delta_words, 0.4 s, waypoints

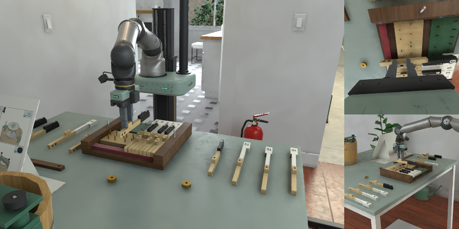R -154 353 885, 0 100 0, 36 0 93, 25. Base. Camera 464, 0 34 94, 100 0 0

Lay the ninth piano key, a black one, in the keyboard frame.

R right 7 down 13 near 2 tipaway 0 close 12
